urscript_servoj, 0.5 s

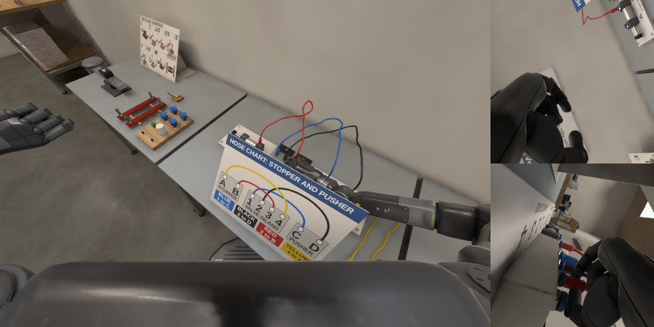R joints 42 63 -92 105 -97 -34 78, 454 -203 84, 97 3 -22, 0 99 13, 0, tips 14 37 104, 18 58 108, 6 46 63, -10 43 55, -22 42 50. L joints 70 116 -80 114 2 40 7, 372 451 368, 96 -2 -27, 0 100 -6, 16, tips 17 -26 106, 17 -69 108, 6 -44 74, -10 -40 66, -21 -39 60. Torso joints 340. Base. Head 0 56. Camera 64 3 640, 55 0 -83, 0 -100 0
servoj([0.7296, 1.0942, -1.6127, 1.8358, -1.6851, -0.5928, 1.3536]) # right
rq_move(255) # right
set_thumb([0.014, 0.037, 0.104]) # right
set_index([0.018, 0.058, 0.108]) # right
set_middle([0.006, 0.046, 0.063]) # right
set_ring([-0.010, 0.043, 0.055]) # right
set_little([-0.022, 0.042, 0.050]) # right
servoj([1.2242, 2.0297, -1.3979, 1.9859, 0.0283, 0.6983, 0.1270]) # left
rq_move(213) # left
set_thumb([0.017, -0.026, 0.106]) # left
set_index([0.017, -0.069, 0.108]) # left
set_middle([0.006, -0.044, 0.074]) # left
set_ring([-0.010, -0.040, 0.066]) # left
set_little([-0.021, -0.039, 0.060]) # left
set_torso([0.340])
set_base([0.000, 0.000, 0.0000])
set_head([-0.0016, 0.9762])

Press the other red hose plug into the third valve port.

servoj([0.7267, 1.1028, -1.5971, 1.8629, -1.6194, -0.5549, 1.2355]) # right
set_thumb([0.021, 0.060, 0.089]) # right
set_index([0.025, 0.033, 0.090]) # right
set_ring([-0.010, 0.043, 0.056]) # right
set_little([-0.021, 0.041, 0.050]) # right
servoj([1.2242, 2.0317, -1.3968, 1.9878, 0.0282, 0.6982, 0.1277]) # left
rq_move(214) # left
set_thumb([0.017, -0.025, 0.106]) # left
set_ring([-0.010, -0.040, 0.065]) # left
set_little([-0.022, -0.040, 0.059]) # left
set_base([0.000, 0.000, -0.0003])
set_head([-0.0014, 0.9733])
